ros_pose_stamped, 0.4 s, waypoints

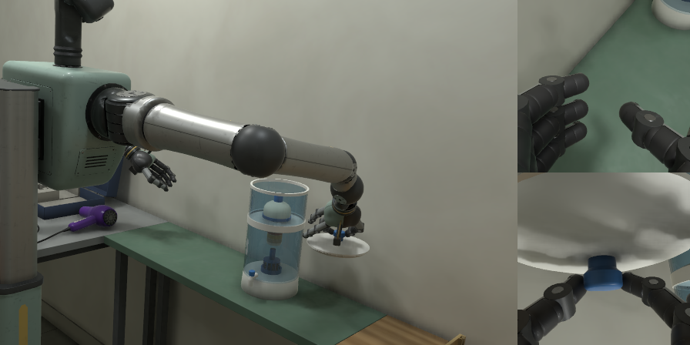R 563 -497 1035, 61 39 -69, -54 84 0, 25, tips 0 -22 145, 23 87 141, 0 20 146, -23 78 145. L 553 200 1004, 38 -71 -60, -88 -47 0, 25, tips 0 22 145, 23 -21 147, 0 -21 146, -23 -21 146. Camera -698 -1248 1506, 75 62 -22, 65 -75 9
right_pose: {position: {x: 0.5632, y: -0.4967, z: 1.0354}, orientation: {x: -0.257, y: 0.883, z: 0.109, w: 0.378}}
right_gripper: {position: 0.0245}
right_thumb: {thumb_x: 0.0000, thumb_y: -0.0223, thumb_z: 0.1445}
right_index: {index_x: 0.0230, index_y: 0.0872, index_z: 0.1412}
right_middle: {middle_x: 0.0000, middle_y: 0.0199, middle_z: 0.1460}
right_ring: {ring_x: -0.0230, ring_y: 0.0781, ring_z: 0.1447}
left_pose: {position: {x: 0.5533, y: 0.1995, z: 1.0038}, orientation: {x: 0.766, y: -0.461, z: 0.385, w: 0.229}}
left_gripper: {position: 0.0249}
left_thumb: {thumb_x: 0.0000, thumb_y: 0.0221, thumb_z: 0.1446}
left_index: {index_x: 0.0230, index_y: -0.0208, index_z: 0.1469}
left_middle: {middle_x: 0.0000, middle_y: -0.0206, middle_z: 0.1463}
left_ring: {ring_x: -0.0230, ring_y: -0.0208, ring_z: 0.1464}

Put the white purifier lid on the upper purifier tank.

right_pose: {position: {x: 0.5621, y: -0.4893, z: 1.1610}, orientation: {x: -0.258, y: 0.883, z: 0.110, w: 0.377}}
right_gripper: {position: 0.0099}
right_thumb: {thumb_x: 0.0000, thumb_y: -0.0106, thumb_z: 0.1404}
right_index: {index_x: 0.0230, index_y: 0.0869, index_z: 0.1414}
right_middle: {middle_x: 0.0000, middle_y: 0.0017, middle_z: 0.1392}
right_ring: {ring_x: -0.0230, ring_y: 0.0784, ring_z: 0.1446}
left_pose: {position: {x: 0.5533, y: 0.1994, z: 1.0039}, orientation: {x: 0.766, y: -0.461, z: 0.385, w: 0.229}}
left_gripper: {position: 0.0257}
left_thumb: {thumb_x: 0.0000, thumb_y: 0.0222, thumb_z: 0.1446}
left_index: {index_x: 0.0230, index_y: -0.0209, index_z: 0.1468}
left_middle: {middle_x: 0.0000, middle_y: -0.0207, middle_z: 0.1463}
left_ring: {ring_x: -0.0230, ring_y: -0.0217, ring_z: 0.1464}
